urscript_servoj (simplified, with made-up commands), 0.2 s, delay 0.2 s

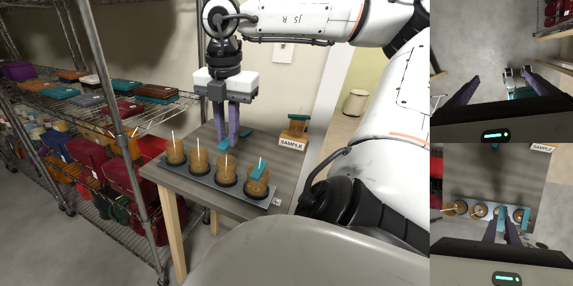R joints 23 124 -8 117 -62 94 -72, 290 -459 146, -1 -15 -99, -100 1 0, 21. L joints 160 23 -132 75 149 -106 36, 396 193 329, 0 0 -100, 0 -100 0, 128. Torso joints 214. Base. Head -61 31. Camera 114 -78 387, 42 -75 -52, -87 -49 0
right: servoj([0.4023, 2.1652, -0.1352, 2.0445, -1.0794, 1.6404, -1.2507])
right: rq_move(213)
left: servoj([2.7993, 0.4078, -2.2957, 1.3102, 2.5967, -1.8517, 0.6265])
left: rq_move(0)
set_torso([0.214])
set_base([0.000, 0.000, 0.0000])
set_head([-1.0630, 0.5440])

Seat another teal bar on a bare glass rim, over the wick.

right: servoj([0.4139, 2.1345, -0.2261, 2.1214, -1.1412, 1.5515, -1.2069])
right: rq_move(255)
left: servoj([2.7991, 0.4086, -2.2959, 1.3125, 2.5966, -1.8498, 0.6271])
